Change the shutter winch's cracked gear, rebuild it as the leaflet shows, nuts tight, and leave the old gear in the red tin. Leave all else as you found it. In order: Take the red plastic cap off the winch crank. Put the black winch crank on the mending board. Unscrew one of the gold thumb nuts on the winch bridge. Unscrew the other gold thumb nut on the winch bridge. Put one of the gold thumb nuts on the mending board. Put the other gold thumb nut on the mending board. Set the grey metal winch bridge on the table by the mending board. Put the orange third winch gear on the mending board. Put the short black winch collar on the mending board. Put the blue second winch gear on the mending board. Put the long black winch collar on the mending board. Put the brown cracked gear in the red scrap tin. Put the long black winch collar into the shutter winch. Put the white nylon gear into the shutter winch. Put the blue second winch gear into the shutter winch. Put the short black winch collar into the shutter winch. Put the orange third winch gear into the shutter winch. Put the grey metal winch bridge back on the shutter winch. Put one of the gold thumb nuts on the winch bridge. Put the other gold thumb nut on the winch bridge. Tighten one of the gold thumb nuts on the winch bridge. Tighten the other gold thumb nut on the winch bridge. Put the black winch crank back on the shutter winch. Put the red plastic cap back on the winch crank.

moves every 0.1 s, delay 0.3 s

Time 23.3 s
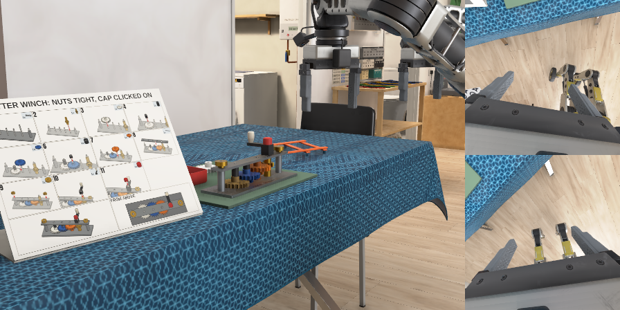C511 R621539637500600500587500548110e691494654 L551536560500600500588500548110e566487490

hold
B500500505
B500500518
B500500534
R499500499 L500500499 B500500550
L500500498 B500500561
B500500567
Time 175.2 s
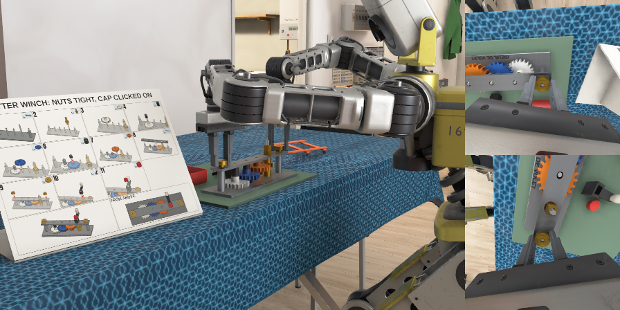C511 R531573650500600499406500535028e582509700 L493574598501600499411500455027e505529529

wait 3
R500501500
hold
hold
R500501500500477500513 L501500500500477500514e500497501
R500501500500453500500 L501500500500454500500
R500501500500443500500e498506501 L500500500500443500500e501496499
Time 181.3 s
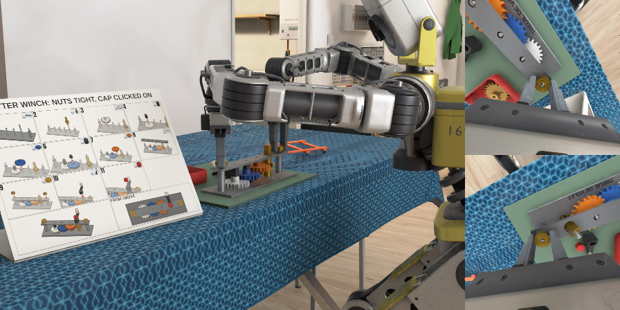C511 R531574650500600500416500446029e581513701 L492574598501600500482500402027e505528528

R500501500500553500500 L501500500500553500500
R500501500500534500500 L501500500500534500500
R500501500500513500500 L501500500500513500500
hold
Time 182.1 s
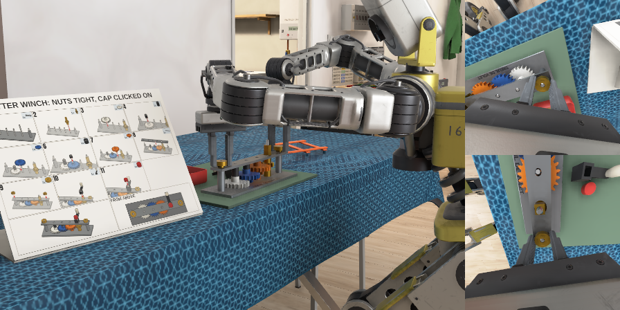C511 R531574650500600499411500545029e582508699 L493574598501600499406500466027e505529529

R500500500500443500500 L500500500500442500500e501495497
R500500500500443500500 L499500500500443500500
R500500500500443500500 L499499500500443500500
R500500500500443500500 L500500500500443500500
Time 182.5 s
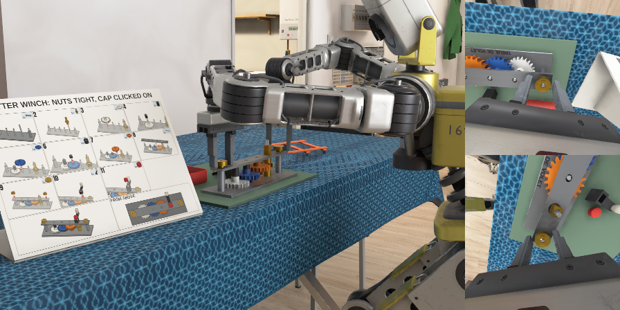C511 R531574650500600499401500483041e581512700 L493574598501600499445500416041e505528528

R500500500500443500500e500504501 L500501500500443500500e500497497
R500500500500443500500 L500500500500443500500
R500500500500443500500 L500499500500443500500
R500501500500443500500 L500500500500443500500e501495498
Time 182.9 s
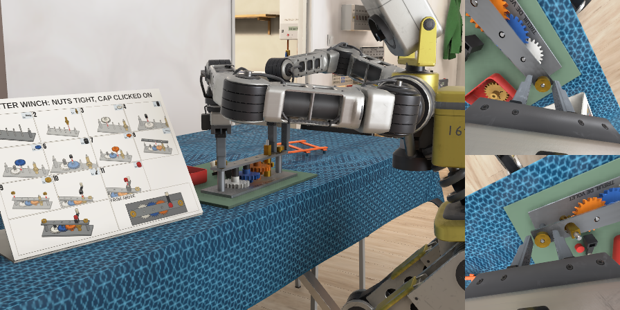C511 R531574650501600500447500415041e581515701 L493574598501600501525500403041e506527528

R500500500499443500500 L499501500500443500500
R500500500500443500500 L500500500500443500500
R500500500500443500500 L500500500500443500500
R500500500500443500500e500503501 L500500500500443500500e501495499
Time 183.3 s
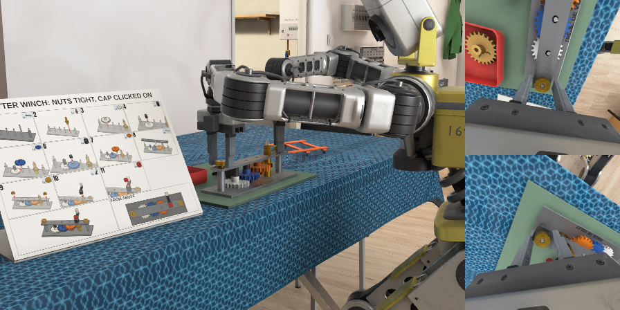C511 R531574650501600500528500404041e580518702 L493574598500600501589500454041e506525527

R500500501500443500500 L500500500500443500500
R500500500500443500500 L500500500500443500500
R500500500500443500500 L500500500500443500500
R500500500500443500500 L500500500500443500500e501494499
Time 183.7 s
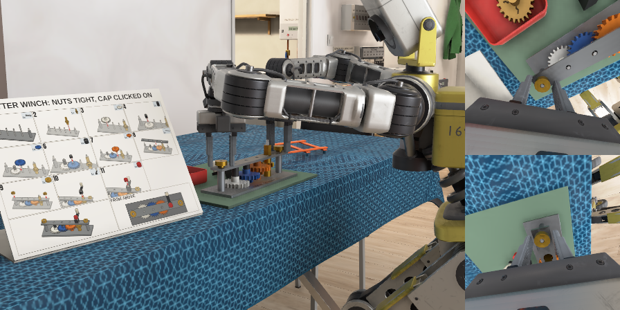C511 R531574650500600501590500456041e580520702 L493574598499600501593500535041e506524527

R500500500500444500500 L500500500500443500500
R500500500500444500500 L499500500501443500500
R500500500500443500500e500502500 L500500500501443500500
R500500500500443500500 L500500499500443500500
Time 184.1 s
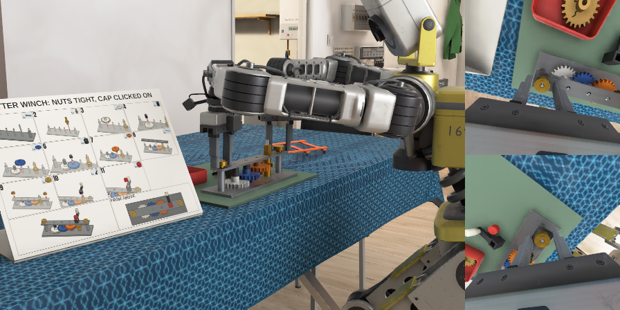C511 R531574650500600501593500537041e580523702 L493574598499600500536501593041e506522528

R500500500500443500500 L500500500500443500500e501493502
R500500500500443499500 L500500500500443500500
R500500500500443500500 L500499500500443500500
R499500499500443500500 L500500500500444500500
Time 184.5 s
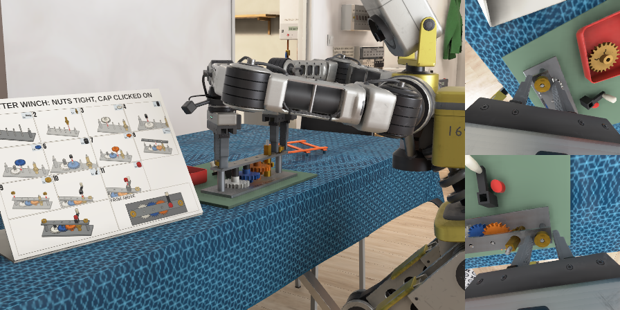C511 R531574650499600500535500594041e580525703 L493574598499600499455500589041e506521528

R500500500500451500460 L500500500500451500460e501495500
R500501500500489500500 L500500500500489500500
R500500500500531500500e501494500 L500500500500531500500
R500500500500553500500 L500500500500553500500
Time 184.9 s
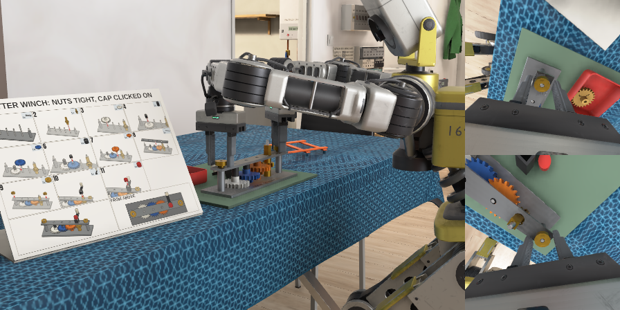C511 R531574650500600500455500589040e579527703 L493574598500600498404500528041e507519528

R500500500500557500500 L500500500500557500500
R500500500500557500500 L500500501500557500500e500502499
R500500500500557500500 L500500501500557500500
R500500500500557500500 L500500501500557500500
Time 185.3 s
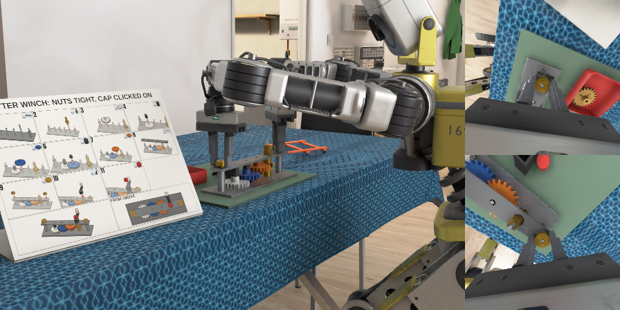C511 R531574650499600500496500600028e580525703 L493574598499600498424501565027e506521528

R500500500500557500500e500494499 L500500501500557500500
R500500500500557500500 L500500501500557500500
R500500500500557500500 L500500501500558500500
R500500500500557500500e500493499 L500500501500558500500e500503500
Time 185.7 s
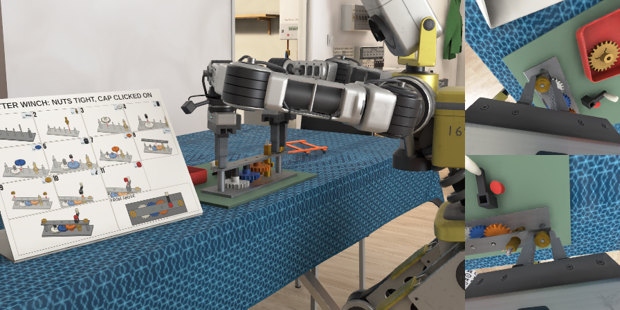C511 R531574650499600500571500570028e580523703 L493574598499600499497501600027e506522528

R500500500500557500500 L500500501500557500500
R500500500500557500500 L500500501500557500500
R500500500500557500500 L500500501500557500500e500502500
R500500500500557500500e501493499 L500500501500557500500
